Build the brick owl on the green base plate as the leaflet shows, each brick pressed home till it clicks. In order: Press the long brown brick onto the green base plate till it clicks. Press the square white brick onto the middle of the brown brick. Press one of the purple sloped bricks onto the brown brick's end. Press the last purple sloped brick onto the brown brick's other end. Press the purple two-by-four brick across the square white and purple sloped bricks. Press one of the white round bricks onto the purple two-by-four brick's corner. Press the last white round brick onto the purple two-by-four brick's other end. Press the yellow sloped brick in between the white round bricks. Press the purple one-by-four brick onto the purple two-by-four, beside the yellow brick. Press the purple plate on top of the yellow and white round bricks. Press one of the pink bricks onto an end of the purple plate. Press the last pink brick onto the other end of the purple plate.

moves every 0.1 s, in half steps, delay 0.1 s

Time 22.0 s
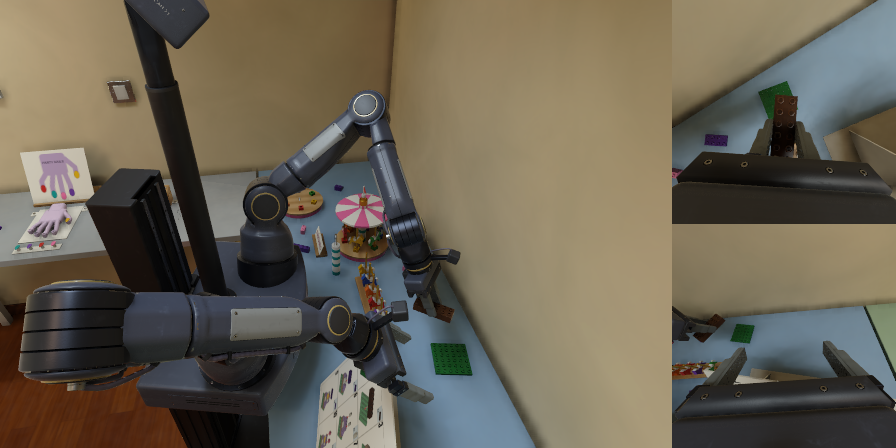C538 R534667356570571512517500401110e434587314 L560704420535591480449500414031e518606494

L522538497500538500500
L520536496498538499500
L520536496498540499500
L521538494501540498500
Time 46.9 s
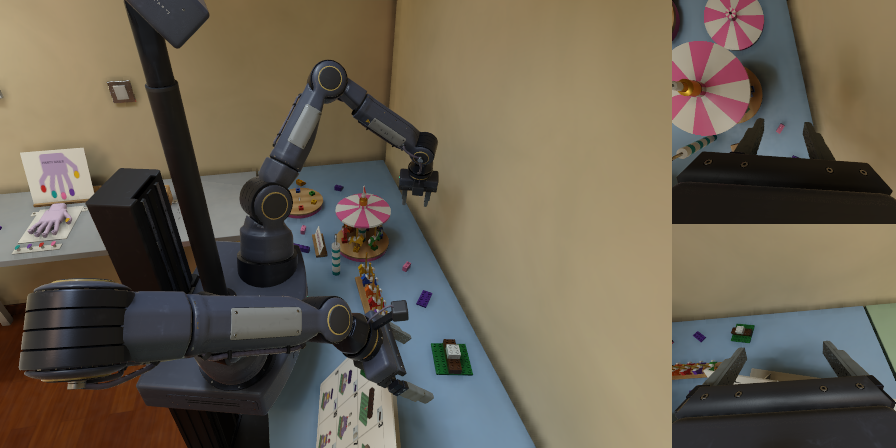C538 R534667356570571512517500401110e434587314 L559691522504596528599500485056e492593513

L491498522
hold
L499498497
hold
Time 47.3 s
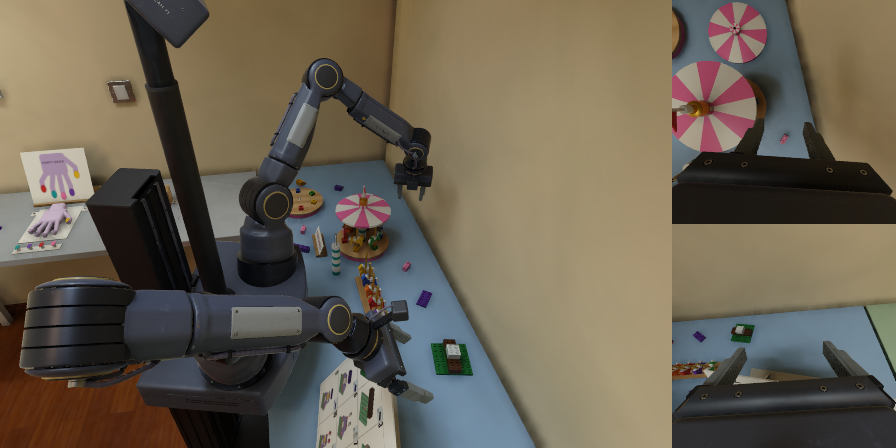C538 R534667356570571512517500401110e434586315 L557691527504596529599500484056e489592515

hold
hold
L499500497
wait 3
L481498544503500499500
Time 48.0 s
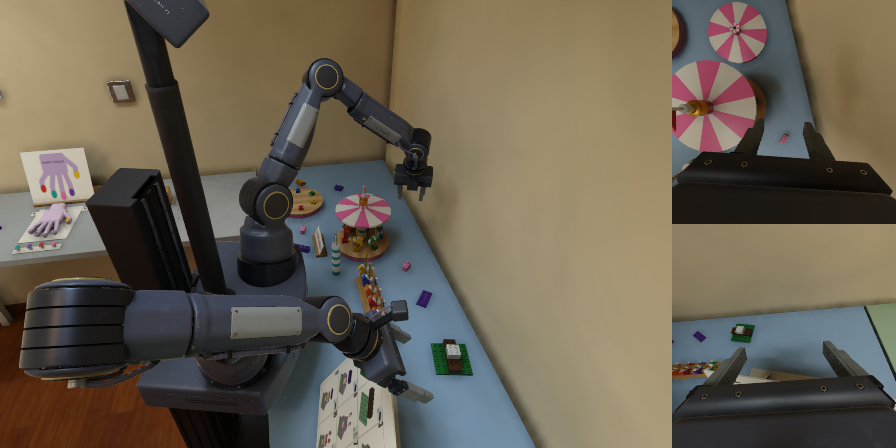C538 R534667356570571512517500401110e434586315 L557691527504596529599500484056e489592515

L464498589507502498500
L455498612507504498500
L451498610507504498500
L451496606507504498500
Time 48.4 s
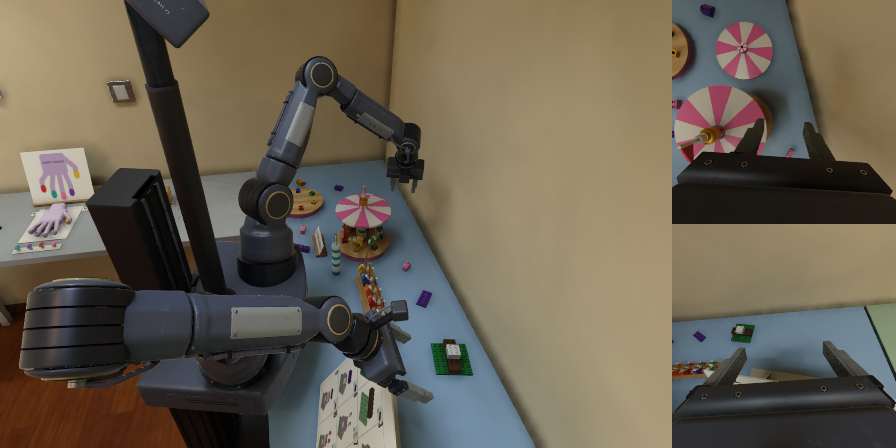C538 R534667356570571512517500401110e434587315 L551691542506595532598500482056e484591517

L449496605509502499500
L445498604509502499500
L442498601507504498500
L437496602507504498500
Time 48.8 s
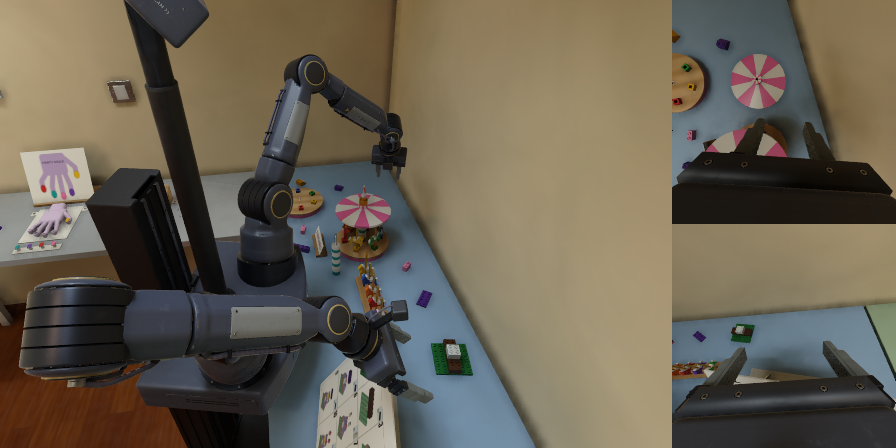C538 R534667356570571512517500401110e434586315 L541691564507593537598500480056e478591520

L438496600507504498500
L436500599507502498500
L437502597509502499500
L436506599509502499500
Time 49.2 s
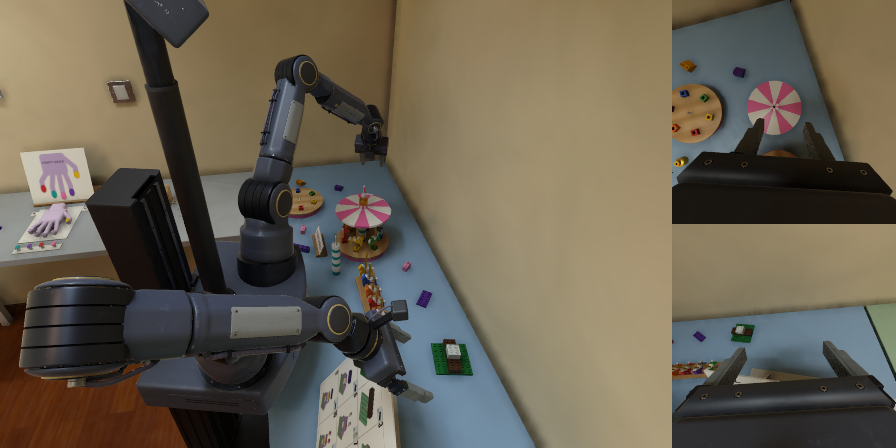C538 R534667356570571512517500401110e434586315 L529691585509591541597500478056e471592524

L439512596508504496500
L439520596508504496500
L441528590507504498500
L444542587509504499500
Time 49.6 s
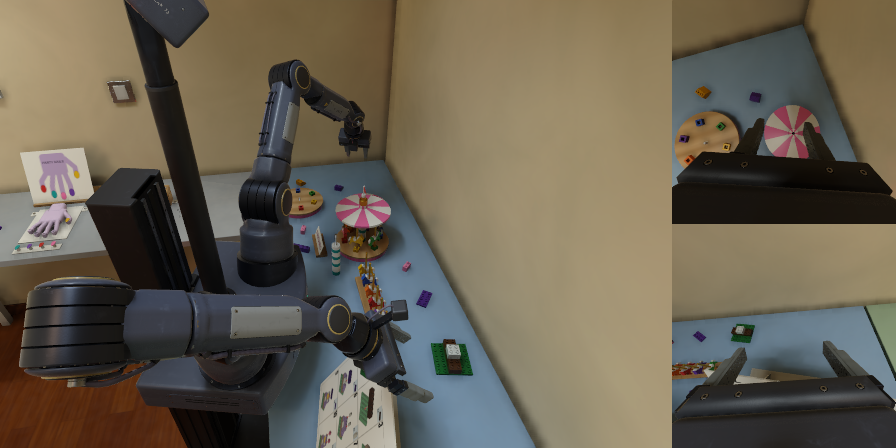C538 R534667356570571512517500401110e434586315 L516694606512588545597500475056e466598531

L445554583509502499500
L452566575507502498500
L457580566507504498500
L469592549509504497500
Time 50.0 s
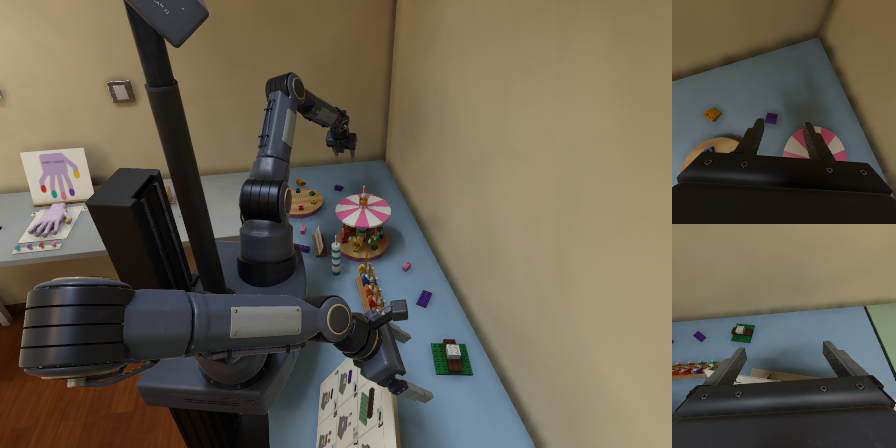C538 R534667356570571512517500401110e434586315 L505705623513586549596500473056e461611540

L478598535509504497500
L487594521507502498500
L492584510505502497500
L499568502504502499500
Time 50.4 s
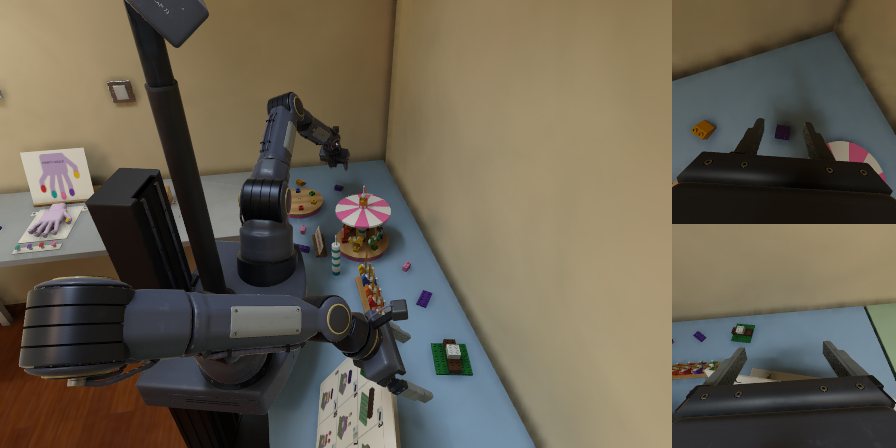C538 R534666356570571512517500401110e434586315 L500725632516583553596500471056e460627548

L499552497
L501526498
L499508497
hold
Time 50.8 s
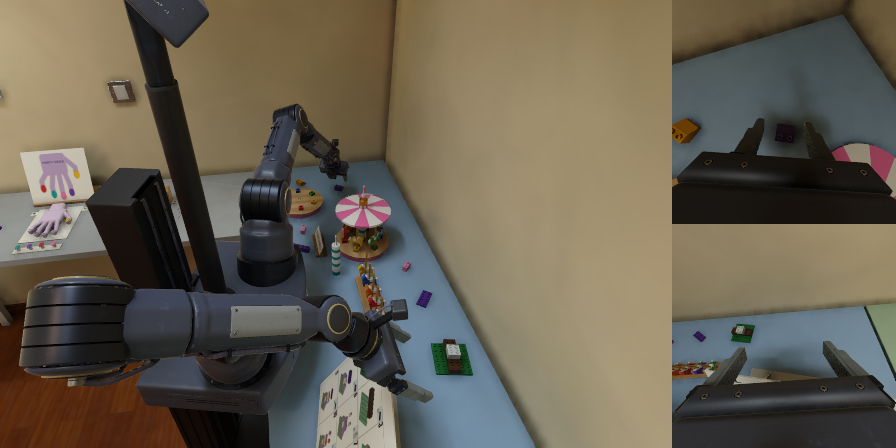C538 R534667356570571512517500401110e434586315 L499737632517582555595500470056e462635550

hold
hold
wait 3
L501514498501504498500
L503530497501508498500
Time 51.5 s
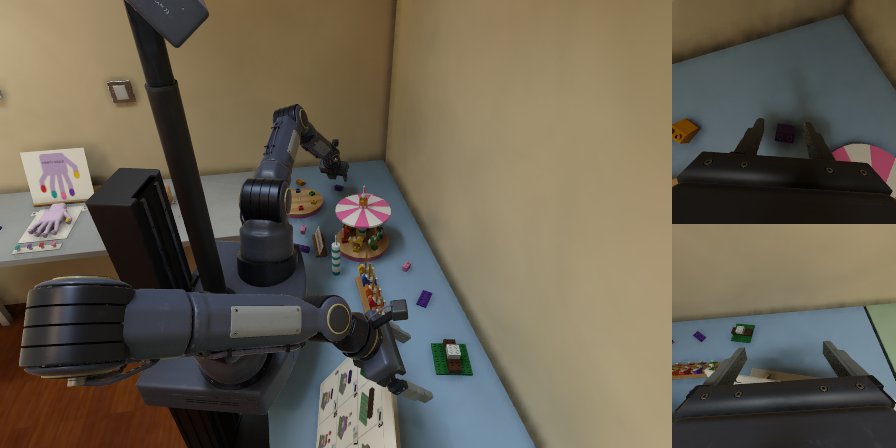C538 R534667356570571512517500401110e434586315 L500737633517582555595500470056e463635550

L504538495500510500500
L506534496500508500500
L501526498
L501518498500502500500
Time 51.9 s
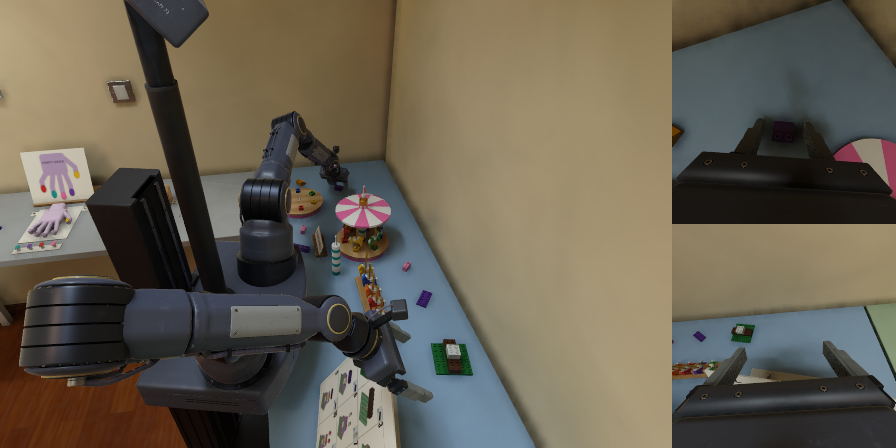C538 R534667356570571512517500401110e434586315 L501745632520582553593500464056e461642551

L501508498
hold
hold
L498496499501500498460
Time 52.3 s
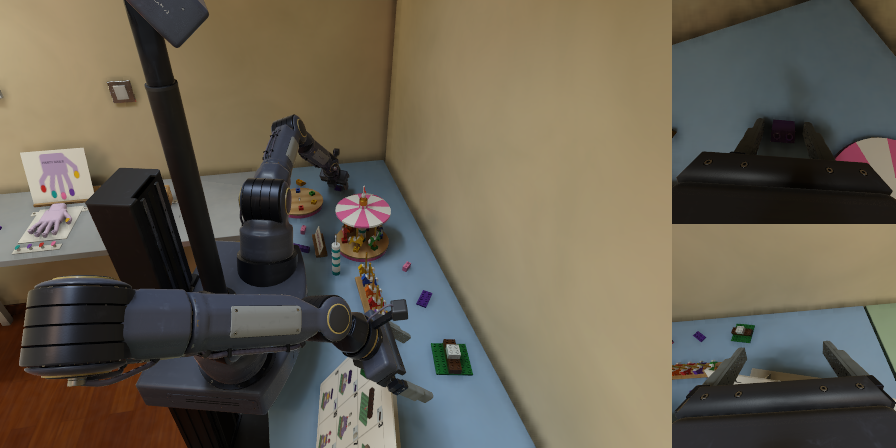C538 R534666356570571512517500401110e434586315 L501747632521582553593500464056e461645551

L498498499500500500460
L498498499500500500460
hold
L499496497500500500460
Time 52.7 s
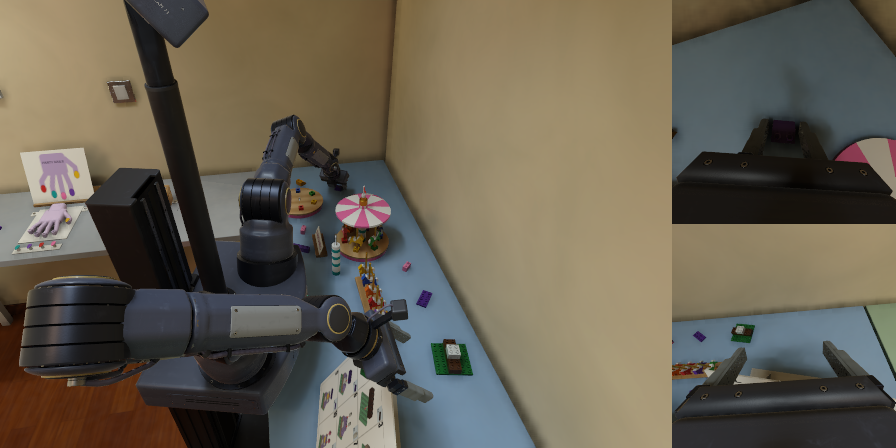C538 R534667356570571512517500401110e434586315 L501747632521582553593500464036e460645551

L499498497500500500469
hold
hold
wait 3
L499466497
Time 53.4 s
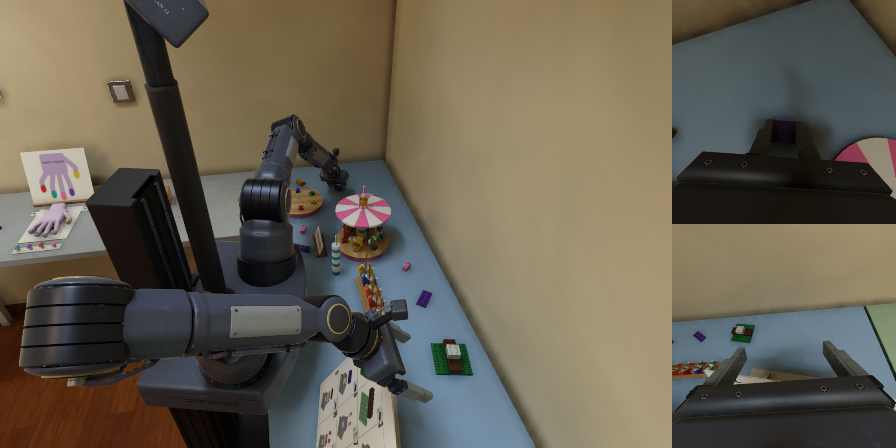C538 R534667356570571512517500401110e434586315 L501747632521582553593500464031e460645551

L499432497
L501402496500498500500
L502390492500496500500
L506382487500496500500
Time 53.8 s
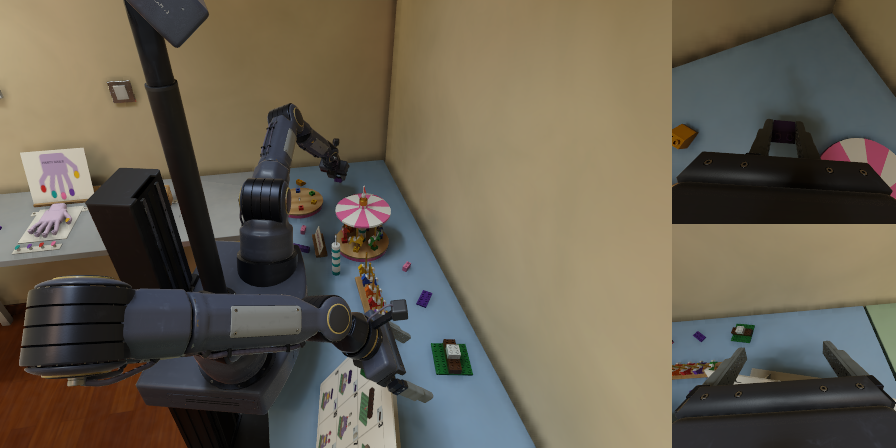C538 R534667356570571512517500401110e434586315 L501733632520582554594500465031e459635550

L508384482500496500500
L515386473500496500500
L522392465498496499500
L530396453500496500500
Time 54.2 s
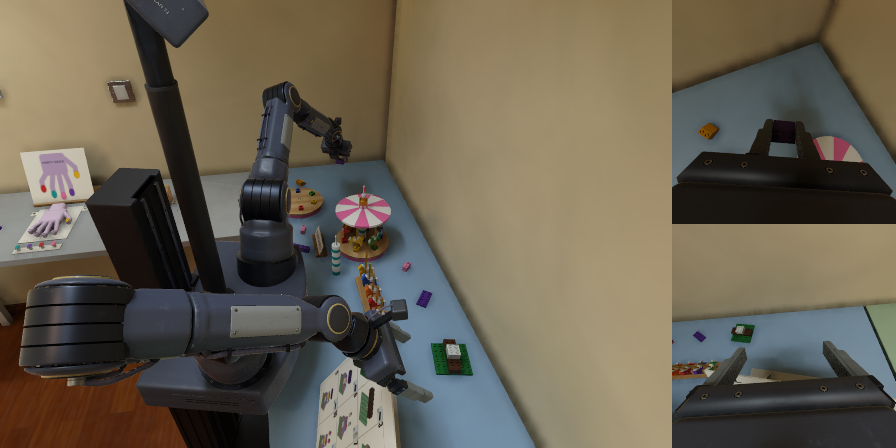C538 R534666356570571512517500401110e434586315 L503709627519582554595500468031e458617544

L533404444500496500500
L541416433500496500500
L548426425
L552440418500496500500
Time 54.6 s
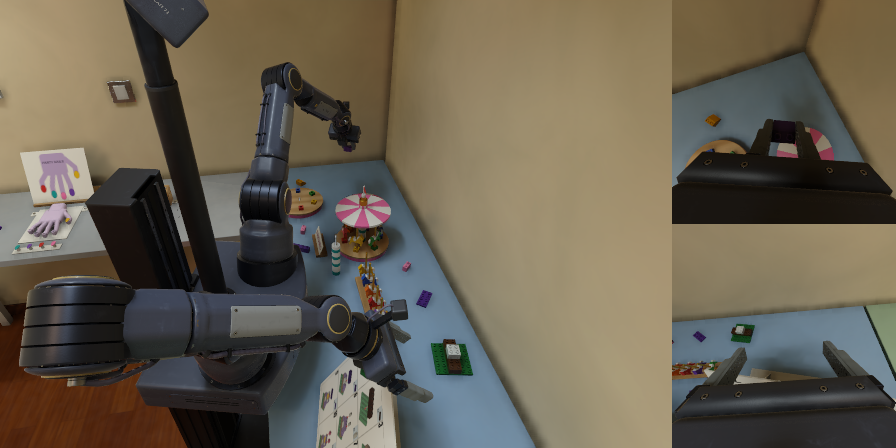C538 R534667356570571512517500401110e434586315 L511690615517582555595500470031e461600533

L556450411500496500500
L558466407500496500500
L560476406498496499500
L561486404498496499500
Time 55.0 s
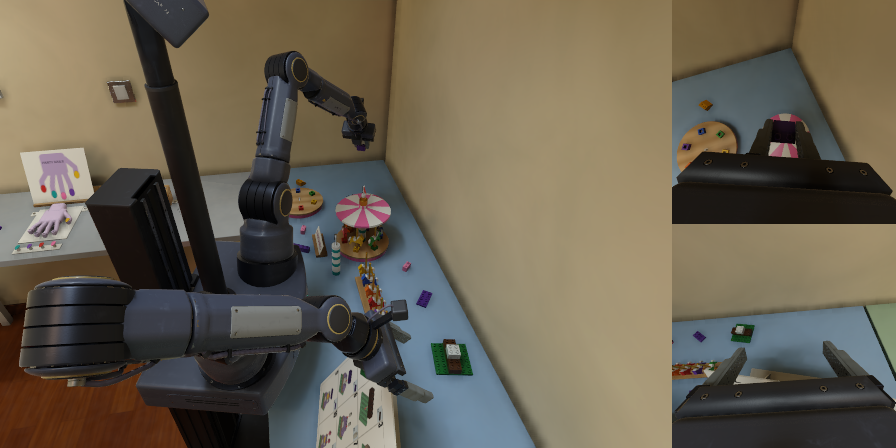C538 R534667356570571512517500401110e434586315 L523681597516582555596500473031e466589522

L559492404500496500500
L559496404500496500500
L560498400500496500500
L558500401500496500500
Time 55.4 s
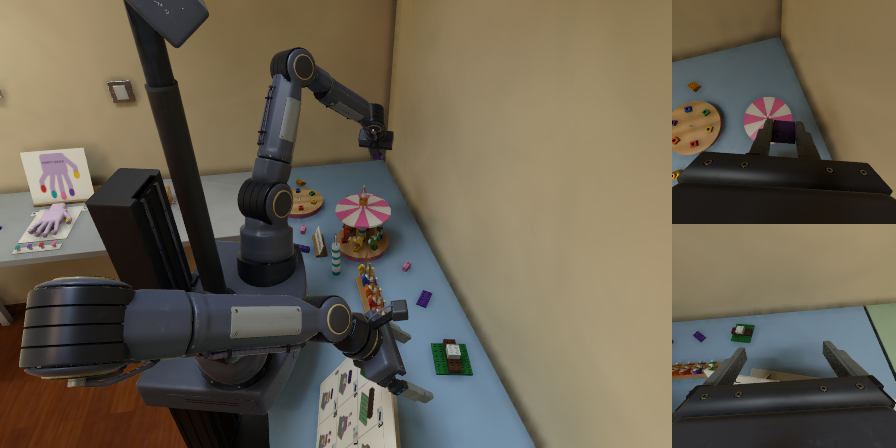C538 R534667356570571512517500401110e434586315 L536680577514582556597499476031e471585516

L556500400500496500500
L553498397498496499500
L549498396500496500500
L546498393500496500500
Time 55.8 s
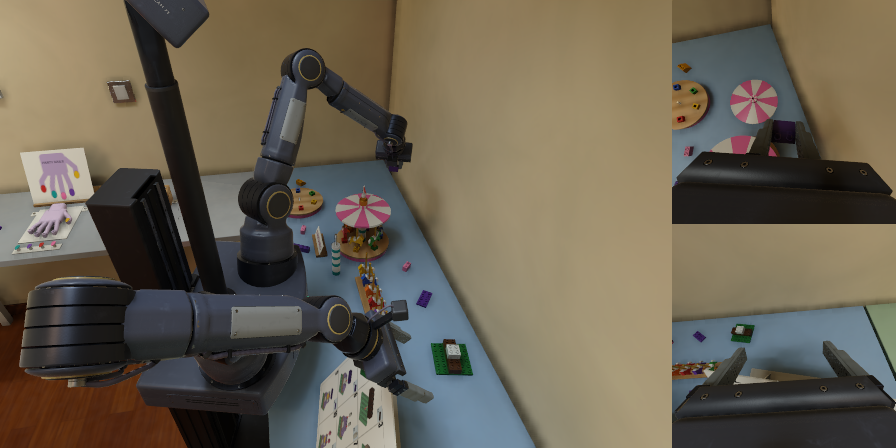C538 R534667356570571512517500401110e434586315 L548679555513582556598499478031e477585513

L544500392500496500500
L539500393498496499500
L535500398498496499500
L521498437
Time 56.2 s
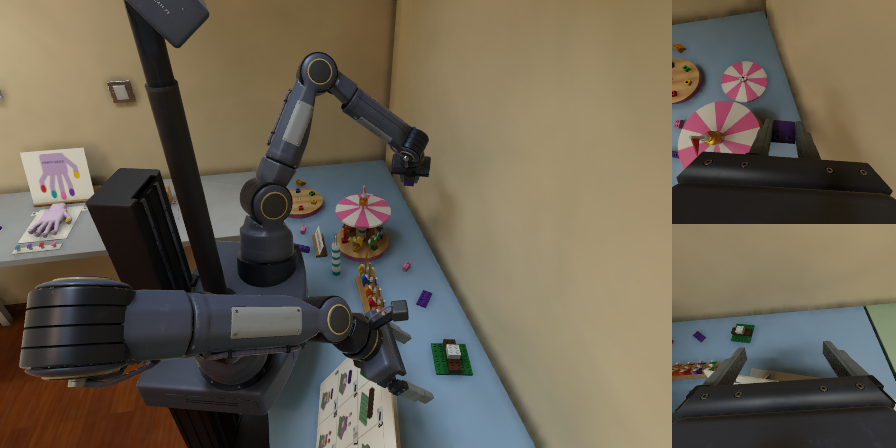C538 R534667356570571512517500401110e434586315 L557680533511582556598499481031e486587510

L506498477
L498500499500500500500
L497498501
hold
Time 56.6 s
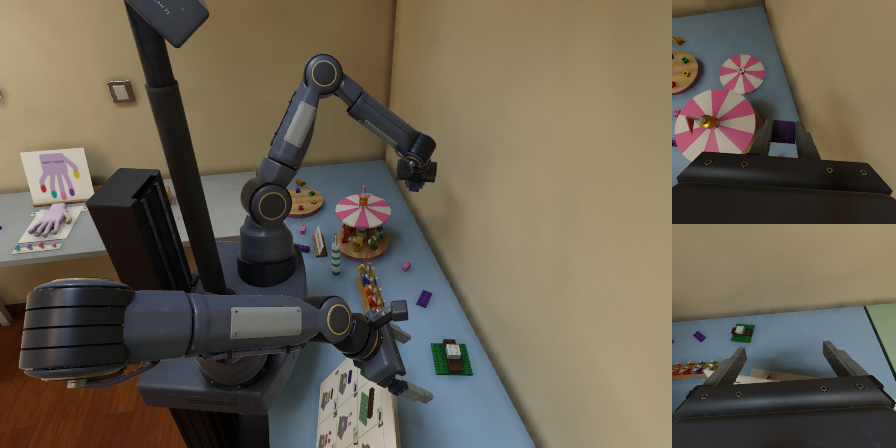C538 R534667356570571512517500401110e434586315 L559680527511582556598499482031e489588508

L500498494
L510500455500498500500
L522500413
L528498389500498500500
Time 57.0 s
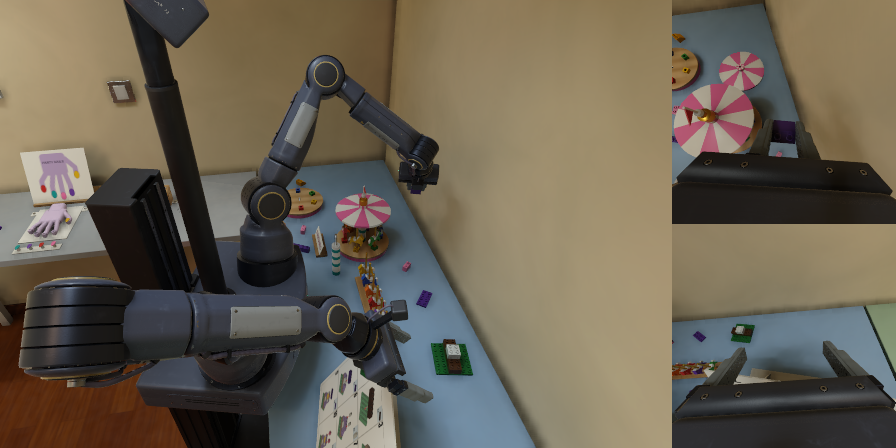C538 R534667356570571512517500401110e434586315 L561680521510582556598499483031e491588507

L526498389500496500500
L520498387500496500500e554522465
L518498386500496500500e553524460
L516500385500496500500e553524452
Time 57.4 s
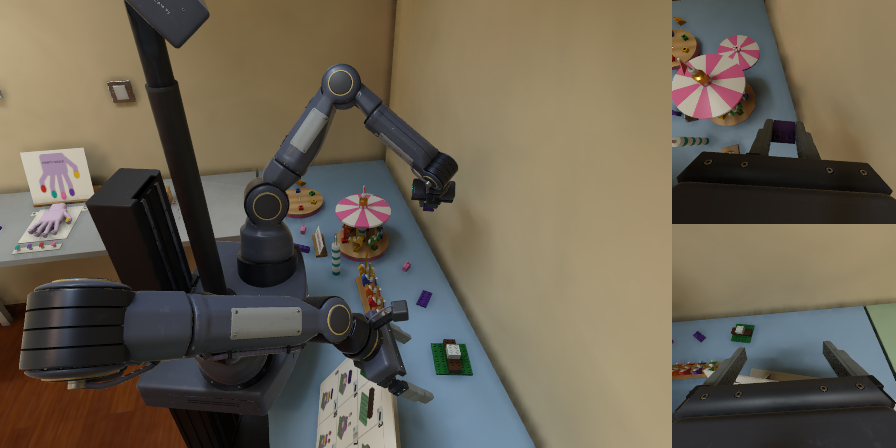C538 R534667356570571512517500401110e434587315 L566680498509582557599500485031e502592500

L514500387500496500500e552524445
L513502384500496500500
L512506386500496500500
L513514389498496499500
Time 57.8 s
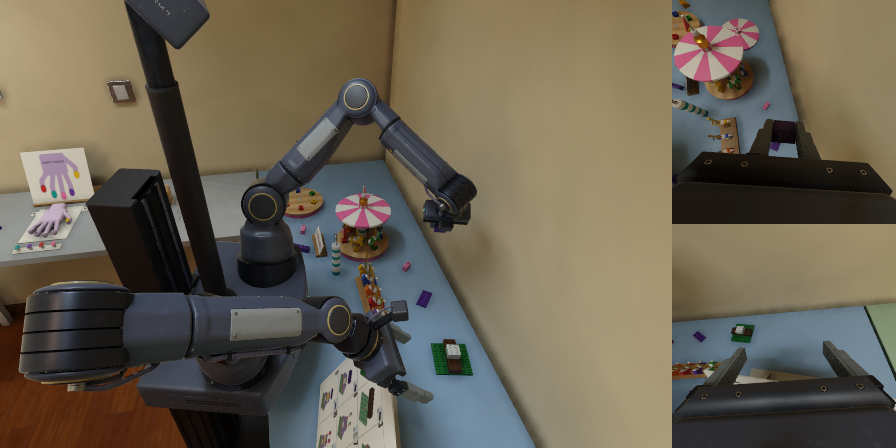C538 R534667356570571512517500401110e434587314 L570680473507582557599500488031e512597489

L513522391498496499500
L511532394500496500500
L510542398
L510556404500498500500
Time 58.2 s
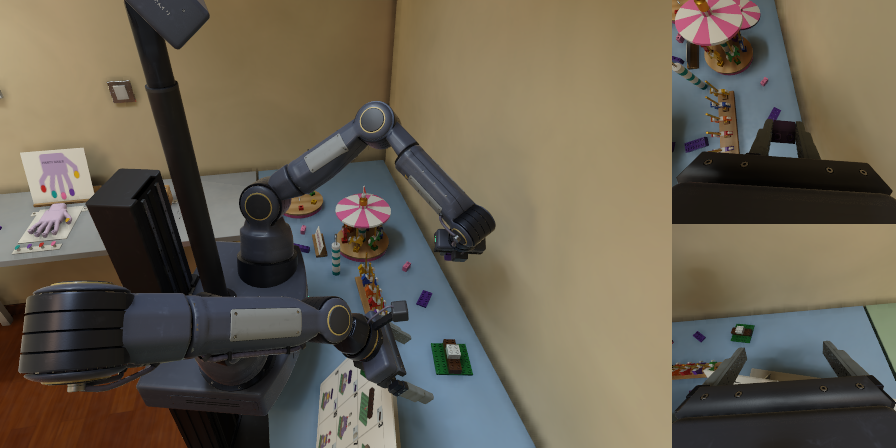C538 R534667356570571512517500401110e434587314 L573686450505582557600500491031e522604473

L510568413498496499500
L509582427499496497500
L507592439499496497500
L505604453
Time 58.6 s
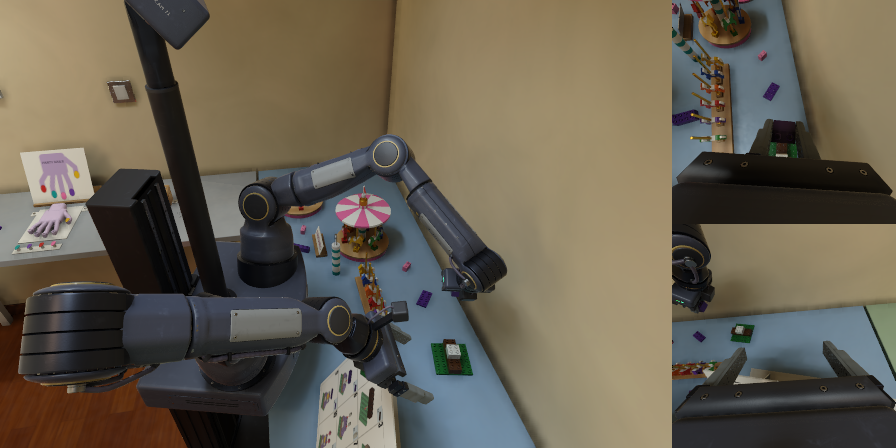C538 R534667356570571512517500401110e434587314 L575701433504582557600500494031e529617457

L502606467500498500500
L501598484500496500500
L498588493
L498570499
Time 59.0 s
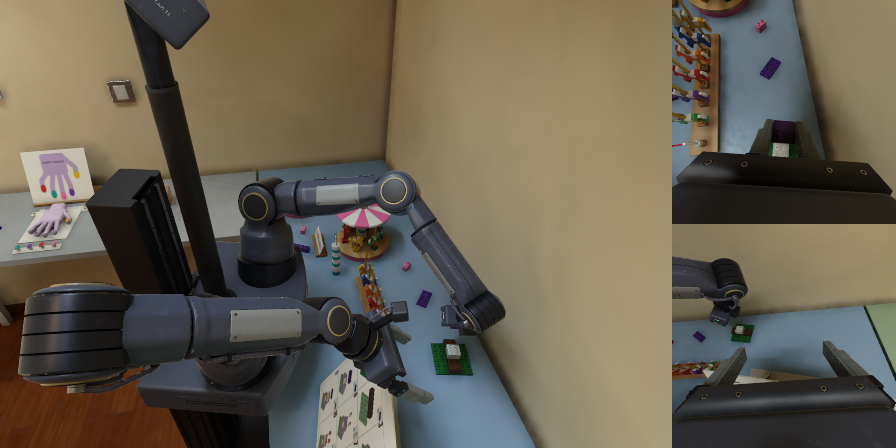C538 R534667356570571512517500401110e434587314 L576722426502581558600500497031e533634447

L497556501
L499534502
L499520502
L499508502
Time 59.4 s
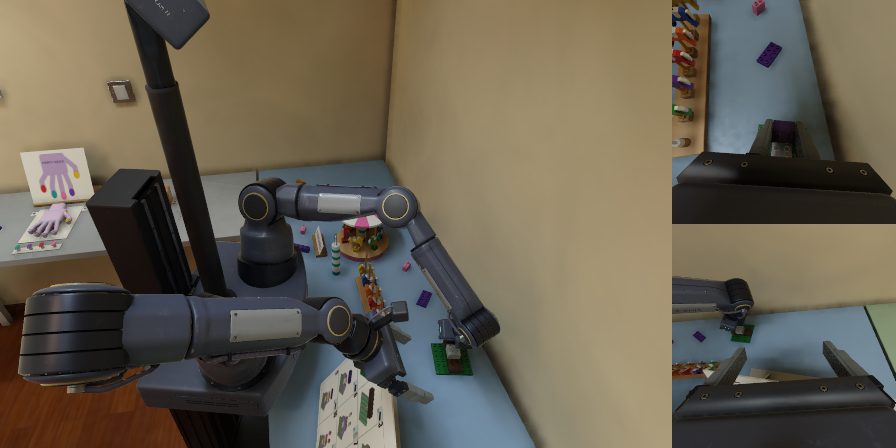C538 R534667356570571512517500401110e434587314 L576733426502582558600500497031e533642445

L497504501
hold
hold
hold
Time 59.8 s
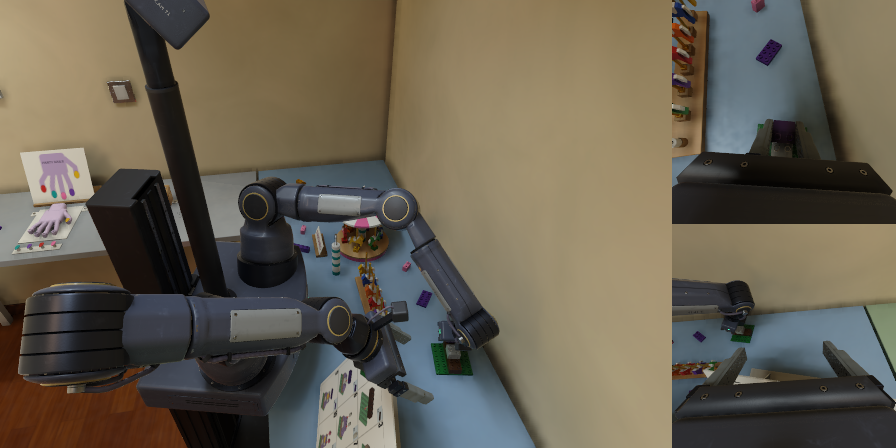C538 R534667356570571512517500401110e434587314 L576734426502582558600500497031e534643444

hold
hold
L499496504
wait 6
L499510502
L499520502498498499500
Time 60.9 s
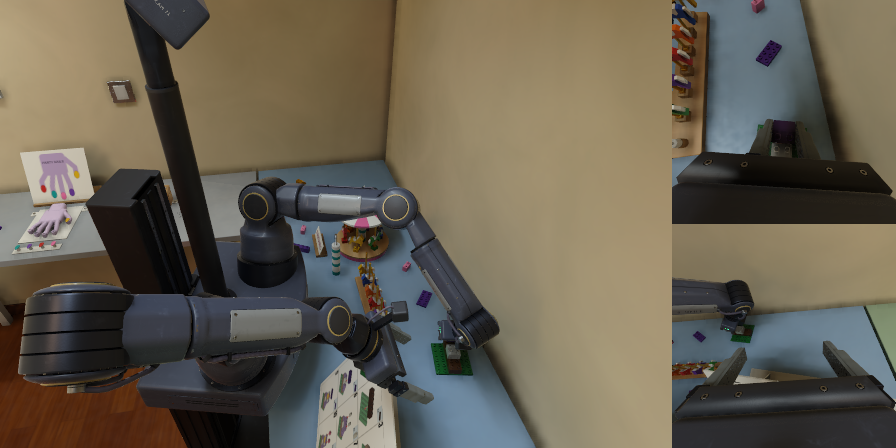C538 R534667356570571512517500401110e434587314 L576734426502582558600500497031e534643445

L499524502
L497518501
L498512499
L498506499
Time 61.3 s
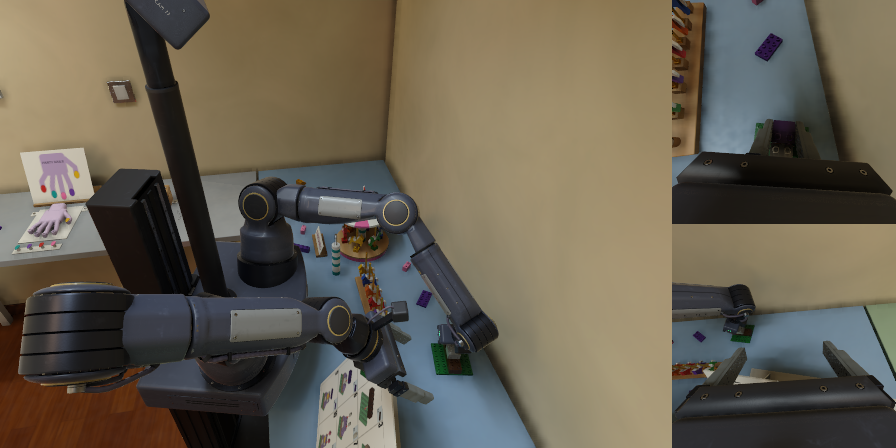C538 R534667356570571512517500401110e434587314 L576738426501582557600500498031e534646444

L498504499
L498502499
L499502502
L499504502
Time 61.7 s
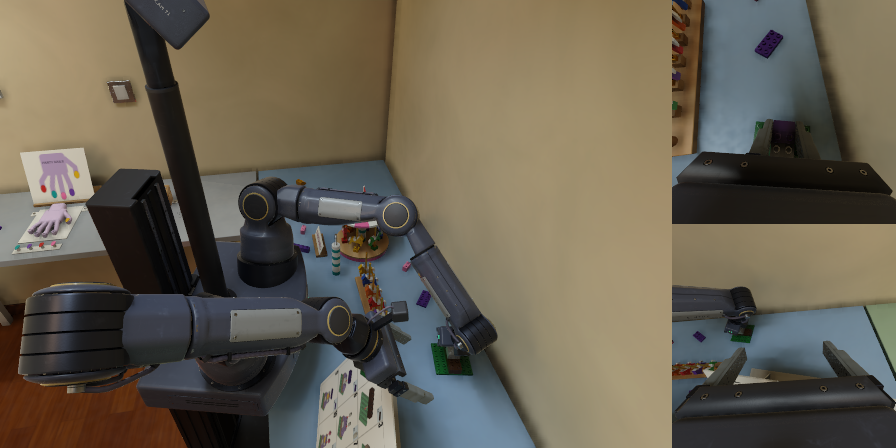C538 R534667356570571512517500401110e434587314 L576739426502582557600500498031e534647443

L497506501
L497508501
L497512503
L497516503
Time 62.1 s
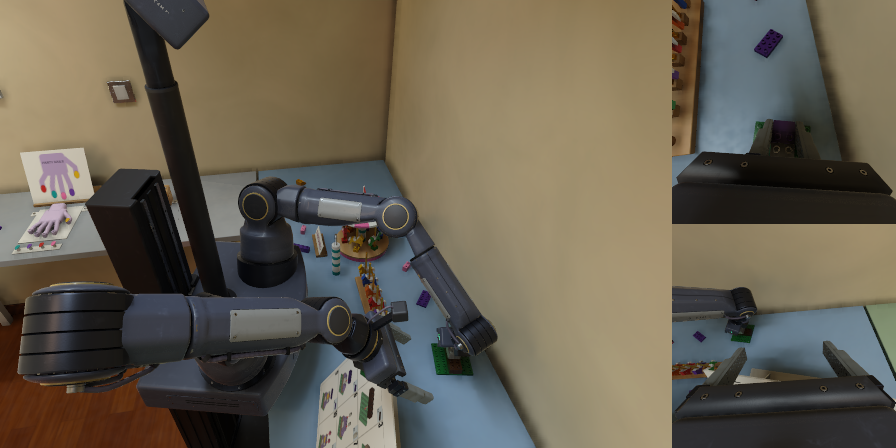C538 R534667356570571512517500401110e434587314 L576740426502582557600500498031e534648443

hold
hold
L497506501
L497500501500500500513
hold
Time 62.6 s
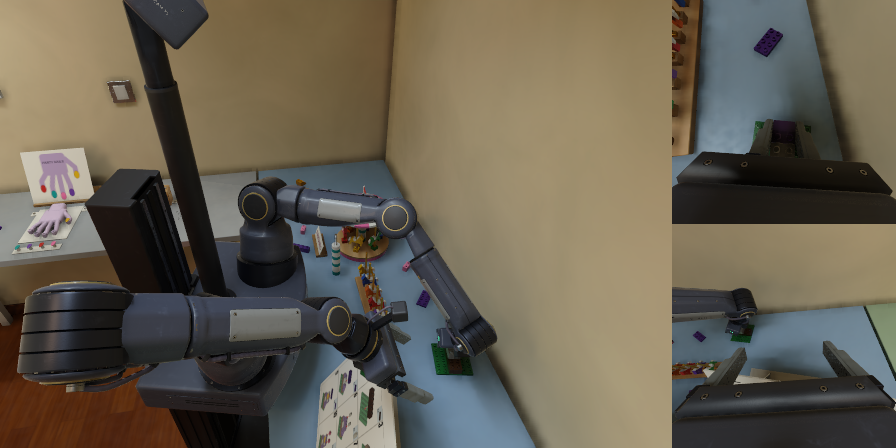C538 R534667356570571512517500401110e434587314 L576741426502582557600500498031e534649443

hold
hold
hold
hold
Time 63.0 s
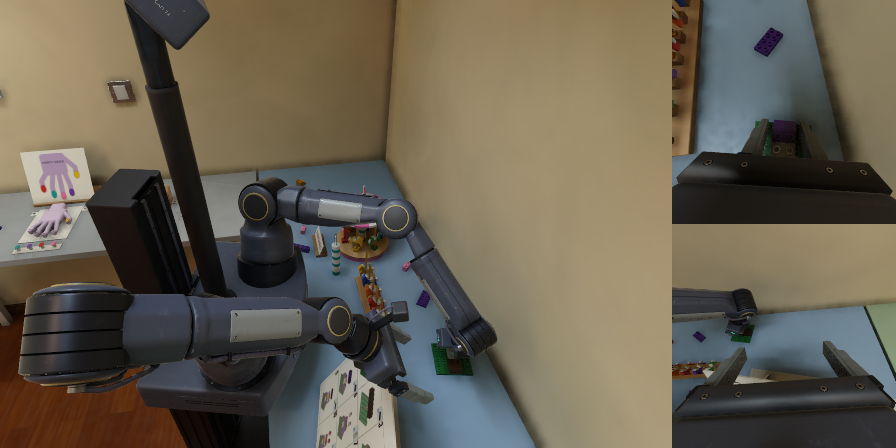C538 R534667356570571512517500401110e434587314 L576741426502582557600500498044e534649443

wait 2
L499468502
L496436505500504500500
L486412518500514500500
L474404536500524500512e497400562
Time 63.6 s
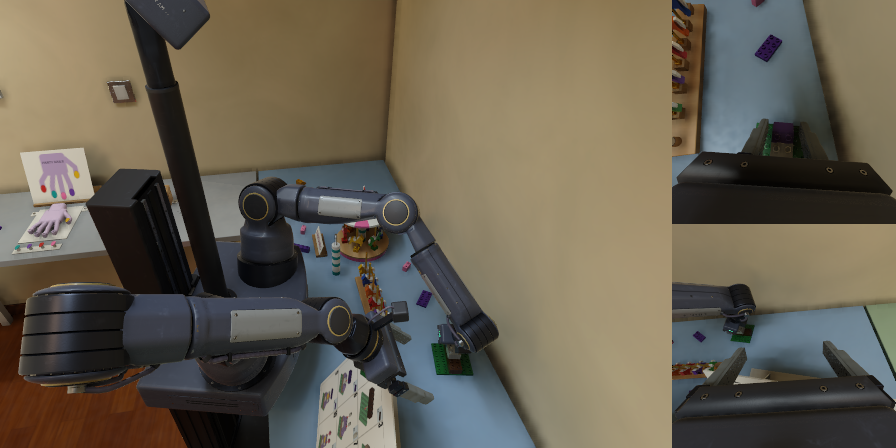C538 R534667356570571512517500401110e434587314 L576735426502582557600500497044e534644444

L465402548502528501500e488394570
L460406552502530501500
L460408552502530501500
L460410552502530501500
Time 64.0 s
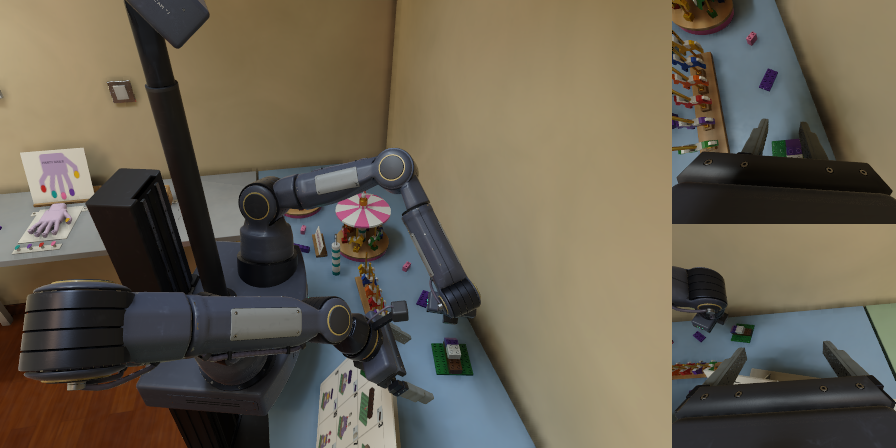C538 R534667356570571512517500401110e434587315 L569715434513581556597499478044e531622458

L464420547502526501500
L467430542502522501500
L474444534502518501500
L479456525502514501500
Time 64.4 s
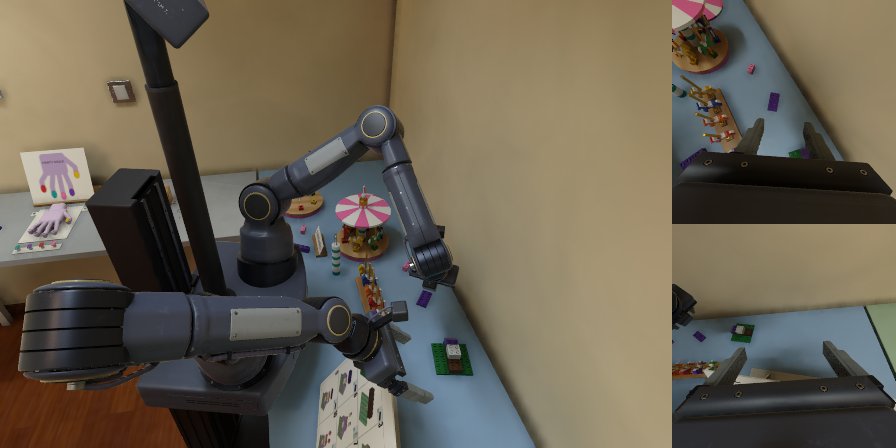C538 R534667356570571512517500401110e434587315 L562698444525581553591500459056e522604470

L489476513
L496492507500502500500
hold
hold
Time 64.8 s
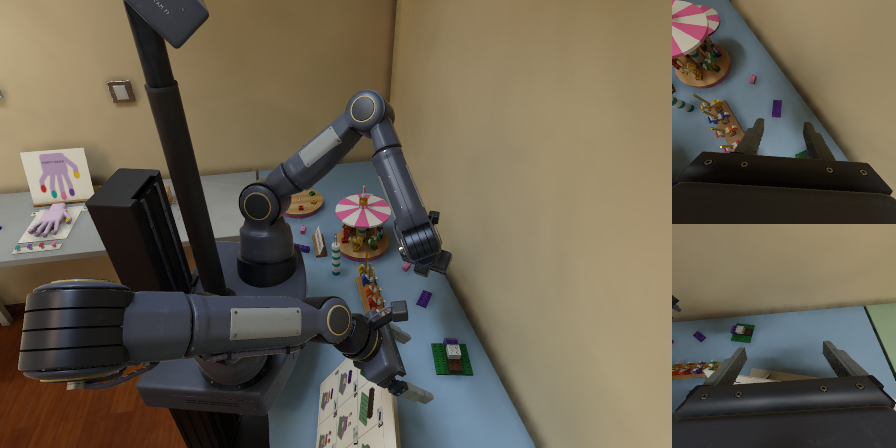C538 R534667356570571512517500401110e434587315 L559692447528581552588500453056e517598474

hold
hold
hold
L498500499
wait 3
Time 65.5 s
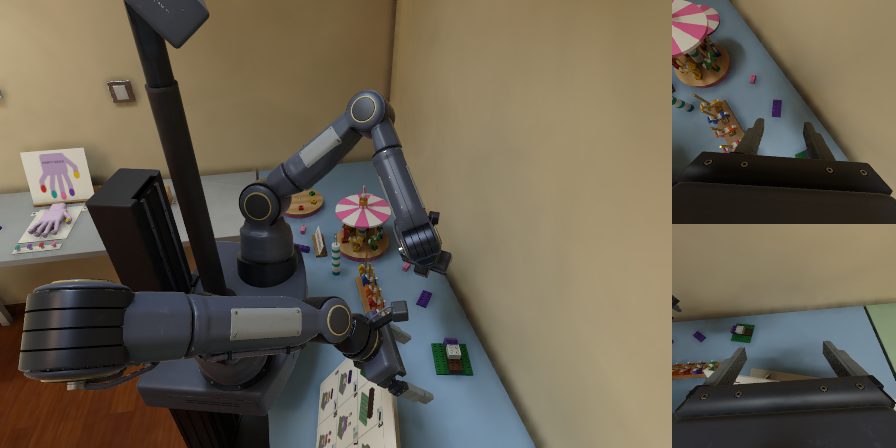C538 R534667356570571512517500401110e434587315 L559692447528581552588500453056e518598474

B497497500
B488489500
B475478500
B465469499
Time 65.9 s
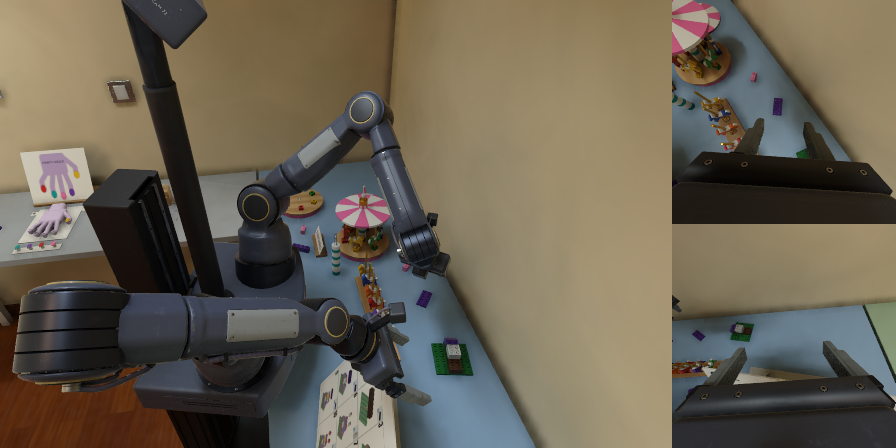C538 R532667354569571512517500401110e432587313 L557693445528581552588500453056e516598473

B461466499
B464469499
B471476500
B485487500
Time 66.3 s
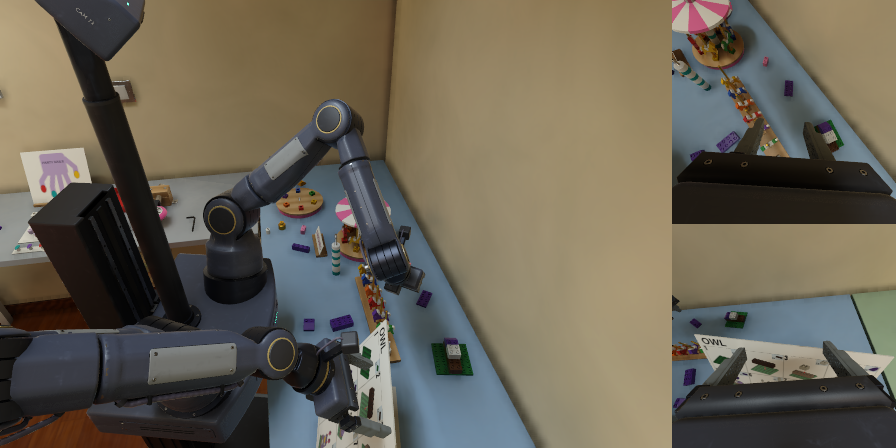C538 R514667341570570512517500401110e416587301 L539692432529580552588500452056e499598461

hold
hold
hold
hold
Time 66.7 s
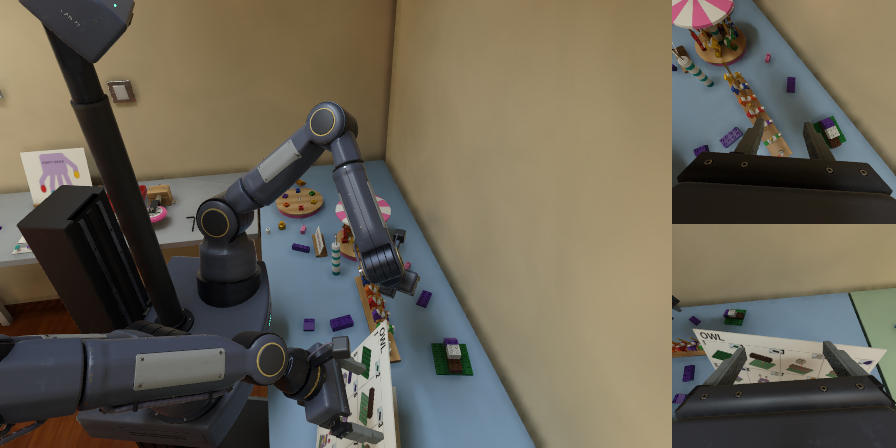C538 R512667340570571512517500401110e412586299 L538693431528581552588500453056e496598458

hold
hold
hold
L497500501500502500500
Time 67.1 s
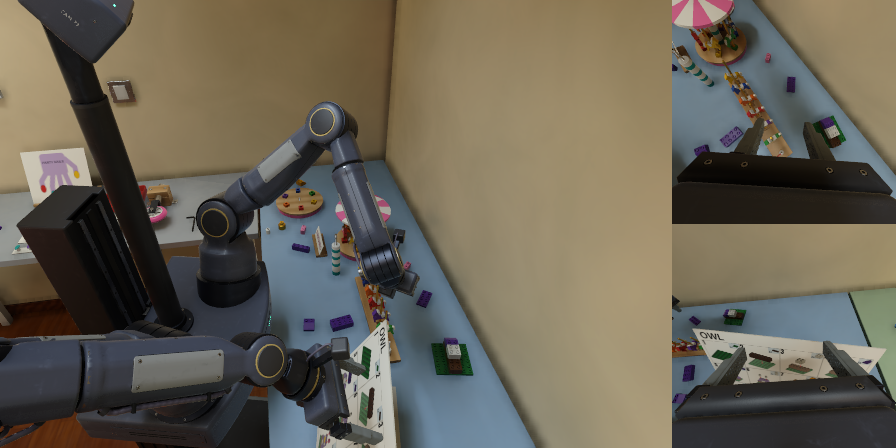C538 R512667339570571512517500401110e412587298 L537692431528581552588500452056e496598458

L491504503500516500500
L484508505501532498500
L480510508503540499500
L481510506503540499500
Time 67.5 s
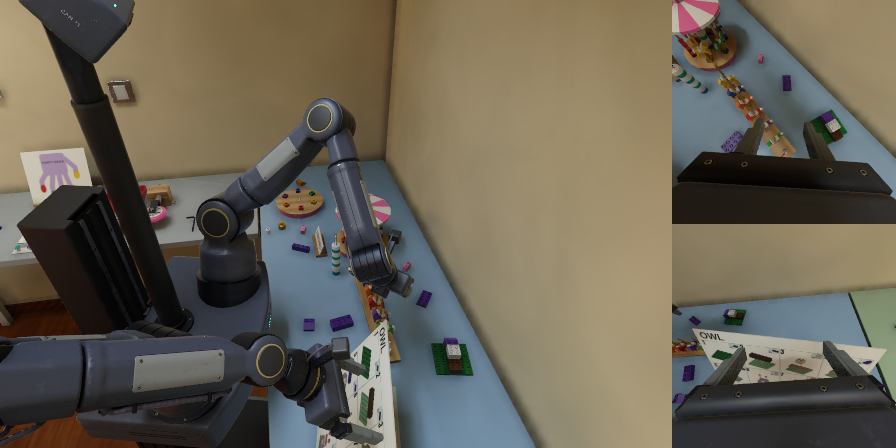C538 R512667339570571512517500401110e412587298 L535694431536580548580500440056e494597459

R497498501 L482512505501540498500
L480512504501542498500
L479512506501540498500
L479510506501540498500
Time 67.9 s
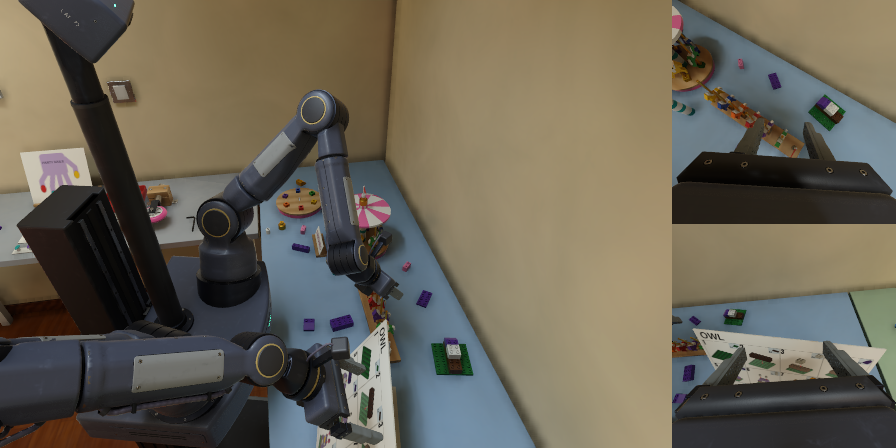C538 R512667339570571512517500401110e412587298 L532696432549579536559500419056e491594463

L480510504501540498500
L478512503501540498500
L478512503501540498500
L478512503501540498500
